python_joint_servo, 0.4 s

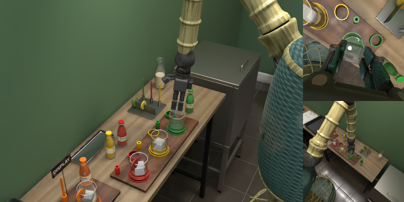R joints 144 20 -22 136 -5 1 -21, 469 -437 1003, 9 -1 -100, -8 -100 0, 41. Torso joints 793. Base. Camera 463 911 1946, 8 -82 -57, -100 -9 0
arm.servo_j([2.514, 0.355, -0.392, 2.372, -0.081, 0.025, -0.360])
arm.gripper.move(0.041)
torso.move(0.793)
base.move(0.000, 0.000, 0.000)

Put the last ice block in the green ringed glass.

arm.servo_j([2.493, 0.361, -0.385, 2.367, -0.081, 0.041, -0.359])
arm.gripper.move(0.031)
